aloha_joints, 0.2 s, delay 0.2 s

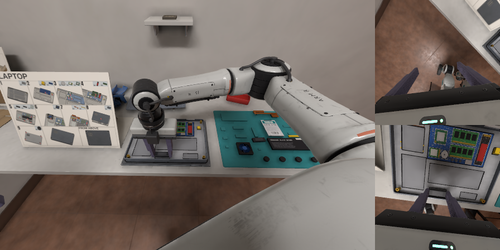R joints 87 22 -92 102 -93 87 104, 419 -49 840, 0 0 -100, -42 -91 0, 55. L joints 109 79 -84 126 -72 108 -106, 320 340 997, 0 0 -100, 42 -91 0, 128. Torso joints 305. Base. Head -24 47. Camera 143 -32 1274, 62 -28 -73, -41 -91 0
[1.909, 1.387, -1.463, 2.196, -1.253, 1.887, -1.846, 1.00, 1.516, 0.388, -1.604, 1.772, -1.631, 1.526, 1.821, 0.43, 0.305, 0.000, 0.000, 0.000, -0.420, 0.819]

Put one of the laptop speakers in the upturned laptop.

[1.909, 1.387, -1.463, 2.196, -1.253, 1.887, -1.846, 1.00, 1.509, 0.388, -1.609, 1.767, -1.639, 1.519, 1.817, 0.39, 0.305, 0.000, 0.000, 0.000, -0.419, 0.819]
